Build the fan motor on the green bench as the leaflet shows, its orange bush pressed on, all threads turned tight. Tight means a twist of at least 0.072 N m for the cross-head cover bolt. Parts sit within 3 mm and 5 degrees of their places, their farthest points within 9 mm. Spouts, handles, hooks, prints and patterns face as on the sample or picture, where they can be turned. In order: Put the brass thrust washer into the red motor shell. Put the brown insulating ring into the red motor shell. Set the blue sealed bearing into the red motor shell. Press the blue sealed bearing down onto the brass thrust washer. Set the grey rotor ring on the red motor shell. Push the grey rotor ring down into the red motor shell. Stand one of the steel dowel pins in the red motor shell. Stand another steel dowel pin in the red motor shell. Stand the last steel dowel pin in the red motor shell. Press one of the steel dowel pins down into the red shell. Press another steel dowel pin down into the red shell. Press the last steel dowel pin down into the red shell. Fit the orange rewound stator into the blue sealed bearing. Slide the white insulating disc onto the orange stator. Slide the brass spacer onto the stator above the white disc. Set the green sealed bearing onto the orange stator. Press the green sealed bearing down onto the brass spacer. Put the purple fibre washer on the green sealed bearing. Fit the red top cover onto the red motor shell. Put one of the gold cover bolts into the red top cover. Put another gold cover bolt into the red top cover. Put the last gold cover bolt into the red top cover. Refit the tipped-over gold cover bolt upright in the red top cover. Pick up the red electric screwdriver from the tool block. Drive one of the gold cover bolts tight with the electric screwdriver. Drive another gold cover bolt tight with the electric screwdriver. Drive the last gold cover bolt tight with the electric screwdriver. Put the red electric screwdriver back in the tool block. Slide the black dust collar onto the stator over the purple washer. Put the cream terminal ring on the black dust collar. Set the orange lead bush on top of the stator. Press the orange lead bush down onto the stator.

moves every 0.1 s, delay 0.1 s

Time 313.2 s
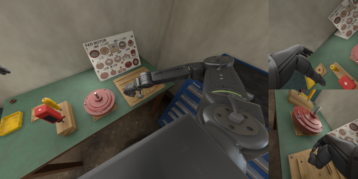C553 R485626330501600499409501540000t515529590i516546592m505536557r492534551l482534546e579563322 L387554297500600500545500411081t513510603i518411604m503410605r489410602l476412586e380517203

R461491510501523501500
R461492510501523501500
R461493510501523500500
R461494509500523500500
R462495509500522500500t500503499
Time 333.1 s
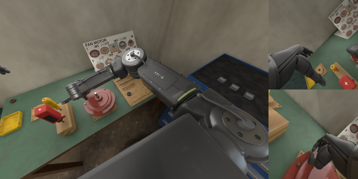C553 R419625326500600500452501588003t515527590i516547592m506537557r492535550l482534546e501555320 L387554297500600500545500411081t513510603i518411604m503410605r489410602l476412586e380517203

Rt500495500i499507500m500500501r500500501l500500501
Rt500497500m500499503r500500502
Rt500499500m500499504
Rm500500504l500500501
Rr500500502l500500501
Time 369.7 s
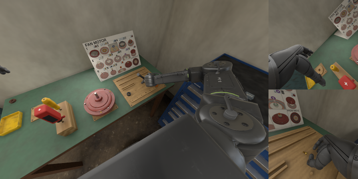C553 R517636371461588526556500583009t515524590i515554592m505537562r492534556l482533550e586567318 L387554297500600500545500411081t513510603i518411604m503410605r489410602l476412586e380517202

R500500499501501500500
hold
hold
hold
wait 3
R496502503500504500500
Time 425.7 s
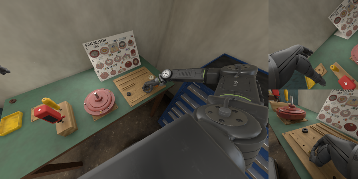C553 R520638344475588459415500553000t515535591i516544592m505537562r491534555l482533550e598563308 L387554297500600500545500411081t513510603i518411604m503410605r489410602l476412586e380517202

R501496500502500499500t500499499i500501499m500500499
R501495500504500497500t500494500i499507500m500500501r500500501l500500501
R501494500509500494500t500491501i498510500m500500502
R500495499513500492500t500492500
R500494499516500491500i499505500r500500501
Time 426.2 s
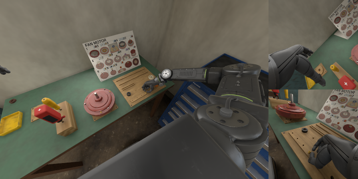C553 R520637345480592466415501553005t515527591i515552592m505536562r491534555l482533550e599561307 L387554297500600500545500411081t513510603i518411604m503410605r489410602l476412586e380517202

R500494499517500490500
R499494499518500490500
R500495499518499490500
R500495499518499490500
R500496500516500491500
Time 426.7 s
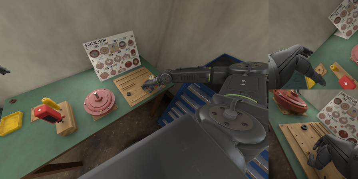C553 R521636345494599490415500552008t514525590i515554592m505536562r492534555l482533550e601558305 L387554297500600500545500411081t513510603i518411604m503410605r489410602l476412586e380517203

R499497500512500494500
hold
hold
hold
hold
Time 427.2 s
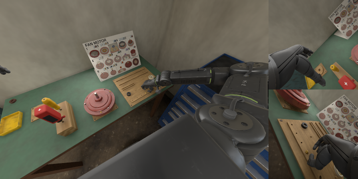C553 R521635346499600500415499552008t514525590i515554592m505536562r492534555l482533550e601558305 L387554297500600500545500411081t513510603i518411604m503410605r489410602l476412586e380517203

R501499499
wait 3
R499500497506500495500t500501500i500498500
R498501495512500491500t500503499i500497499m500500498r500500498l500500499
R496501493517500489500t500501500i500499500m500501500r501500500l501500500
R496501493519500489500t500503499i500497499m500500499r500500499l500500499
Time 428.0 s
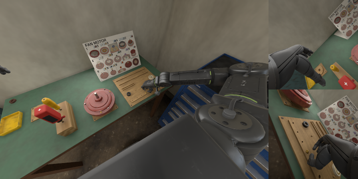C553 R521636345507599510415501552005t515527590i515552591m505536561r492534554l482533549e601559305 L387554297500600500545500411081t513510603i518411604m503410605r489410602l476412586e380517203

R495501493520500488500t500499500i500499500m500500501r500500501l500500501
R496502494521500488500t500501500i500497499m500500499r500500499l500500499
R496502494521500488500t500499501i500501500m500500501r500500501l500500501
R496502494520500489500
R496503495519500490500
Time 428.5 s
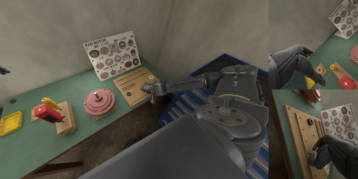C553 R520636343525588540415500552005t514527590i515551591m506536562r492534555l482533550e597564308 L387554297500600500545500411081t513510603i518411604m503410605r489410602l476412586e380517203

R498504496516500491500e486513510
R500505498511501494500
R501505500
R501504501502500498500
hold
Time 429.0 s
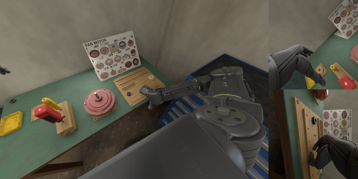C553 R520638343531581550415500553005t514527591i515552591m506536562r492534556l482533550e594568310 L387554297500600500545500411081t513510603i518411604m503410605r489410602l476412586e380517203

R501500500
hold
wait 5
Rt500505500i500496501
hold
Rt500505500i500495500
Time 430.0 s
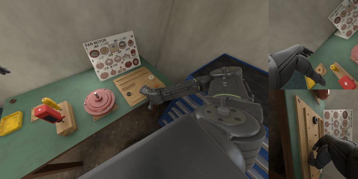C553 R520638344531581550415501552001t514530591i515549592m506536562r492534556l482533550e594568311 L387554297500600500545500411081t513510603i518411604m503410605r489410602l476412586e380517203

Rt500503500i501494500
Rt500499499i500498498
Rt501501498i501497498m500500498r500500498l501500498
Rm500500497
Rt501504498i501497499r500500497
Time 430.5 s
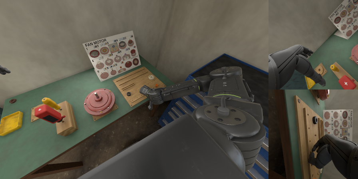C553 R520638344531581550415501552000t515530590i516547591m506536561r492534554l482533549e594568311 L387554297500600500545500411081t513510603i518411604m503410605r489410602l476412586e380517203

Rt500504499m500500497l500500498
Ri500497499r500500498l500500498
Rm500500498r500500498
Rl500501499
hold
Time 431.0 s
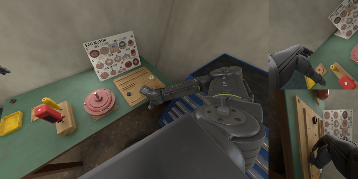C553 R520638344531581550415501552000t514530590i515547592m506536557r492534551l482533547e594568311 L387554297500600500545500411081t513510603i518411604m503410605r489410602l476412586e380517203

R501500500498500502500
R501499500495500504500t501503499m500500499r500501499l500500499
R501498500492500506500
R501497501489500507500
R502497501486500508500
